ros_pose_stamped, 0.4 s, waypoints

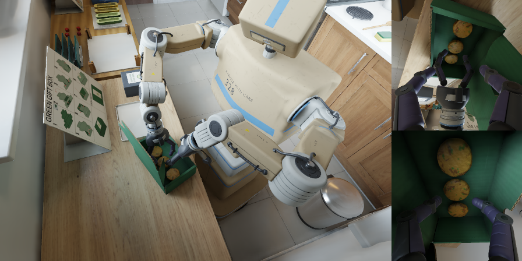R 446 -26 801, 0 28 -96, -100 2 0, 54, tips 0 -35 146, 0 35 147. L 418 35 904, 22 -40 -89, 91 40 4, 78, tips 0 49 146, 0 -46 147. Base. Camera 616 365 1608, -37 -44 -82, -83 56 7
right_pose: {position: {x: 0.4457, y: -0.0258, z: 0.8011}, orientation: {x: -0.693, y: 0.708, z: 0.098, w: 0.099}}
right_gripper: {position: 0.0536}
right_thumb: {thumb_x: 0.0000, thumb_y: -0.0349, thumb_z: 0.1462}
right_index: {index_x: 0.0000, index_y: 0.0353, index_z: 0.1468}
left_pose: {position: {x: 0.4182, y: 0.0349, z: 0.9044}, orientation: {x: 0.536, y: 0.811, z: -0.111, w: 0.209}}
left_gripper: {position: 0.0783}
left_thumb: {thumb_x: 0.0000, thumb_y: 0.0487, thumb_z: 0.1459}
left_index: {index_x: 0.0000, index_y: -0.0462, index_z: 0.1465}
base: {forward: 0.0000, left: 0.0000, turn_left: 0.000}

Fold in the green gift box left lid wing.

right_pose: {position: {x: 0.4462, y: -0.0698, z: 0.8668}, orientation: {x: -0.721, y: 0.664, z: 0.147, w: 0.133}}
right_gripper: {position: 0.0765}
right_thumb: {thumb_x: 0.0000, thumb_y: -0.0469, thumb_z: 0.1462}
right_index: {index_x: 0.0000, index_y: 0.0462, index_z: 0.1468}
left_pose: {position: {x: 0.4179, y: 0.0257, z: 0.8930}, orientation: {x: 0.487, y: 0.849, z: -0.103, w: 0.175}}
left_gripper: {position: 0.0762}
left_thumb: {thumb_x: 0.0000, thumb_y: 0.0464, thumb_z: 0.1459}
left_index: {index_x: 0.0000, index_y: -0.0463, index_z: 0.1465}
base: {forward: -0.0001, left: 0.0000, turn_left: 0.000}
